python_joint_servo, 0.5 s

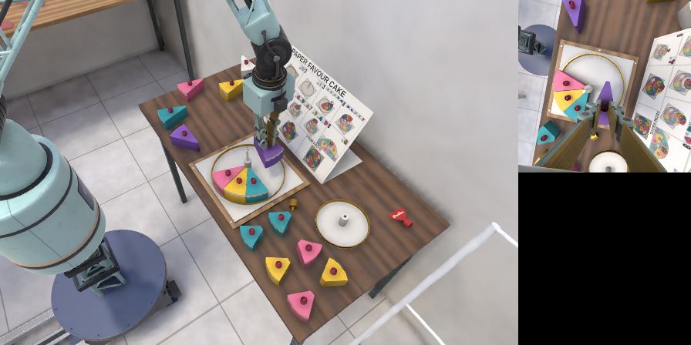R joints 18 40 115 2 25 -115, 687 -214 173, 0 2 -100, 100 8 0, 18. Torso joints 201. Base. Camera 265 -797 971, 33 49 -80, 83 -56 0
arm.servo_j([0.323, 0.698, 2.004, 0.036, 0.443, -2.009])
arm.gripper.move(0.018)
torso.move(0.201)
base.move(0.000, 0.000, 0.000)

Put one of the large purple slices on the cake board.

arm.servo_j([0.410, 0.709, 2.023, 0.006, 0.405, -2.295])
arm.gripper.move(0.012)
